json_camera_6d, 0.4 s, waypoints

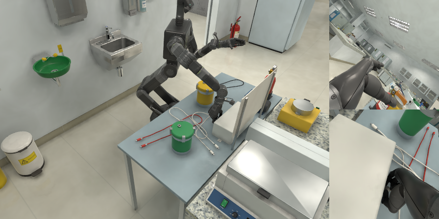R 370 76 1614, 39 61 69, -75 65 -15, 0, tips 11 37 105, 19 58 108, 6 46 63, -10 43 56, -22 42 51. L 583 -518 1884, 40 54 -74, -86 50 -9, 96, tips 15 12 123, 21 -106 124, 4 -106 125, -13 -107 122, -28 -104 102. Base. Camera 1126, 0 -76 -64
{"right": {"position": [0.370, 0.076, 1.614], "rotation": [0.536, 0.459, -0.709, -0.749, 0.646, -0.148], "gripper": 0.000, "thumb": [0.011, 0.037, 0.105], "index": [0.019, 0.058, 0.108], "middle": [0.006, 0.046, 0.063], "ring": [-0.010, 0.043, 0.056], "little": [-0.022, 0.042, 0.051]}, "left": {"position": [0.583, -0.518, 1.884], "rotation": [-0.326, -0.675, -0.662, -0.859, 0.504, -0.091], "gripper": 0.096, "thumb": [0.015, 0.012, 0.123], "index": [0.021, -0.106, 0.124], "middle": [0.004, -0.106, 0.125], "ring": [-0.013, -0.107, 0.122], "little": [-0.028, -0.104, 0.102]}, "base": [0.000, 0.000, 0.000]}

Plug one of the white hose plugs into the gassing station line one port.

{"right": {"position": [0.379, 0.076, 1.607], "rotation": [0.540, 0.450, -0.711, -0.742, 0.654, -0.149], "gripper": 0.000, "thumb": [0.020, 0.055, 0.093], "index": [0.022, 0.039, 0.094], "middle": [0.006, 0.046, 0.063], "ring": [-0.011, 0.043, 0.056], "little": [-0.021, 0.042, 0.051]}, "left": {"position": [0.584, -0.517, 1.884], "rotation": [-0.324, -0.676, -0.662, -0.860, 0.502, -0.093], "gripper": 0.096, "thumb": [0.015, 0.012, 0.123], "index": [0.021, -0.106, 0.124], "middle": [0.004, -0.106, 0.125], "ring": [-0.013, -0.107, 0.122], "little": [-0.028, -0.104, 0.102]}, "base": [0.000, 0.000, 0.000]}
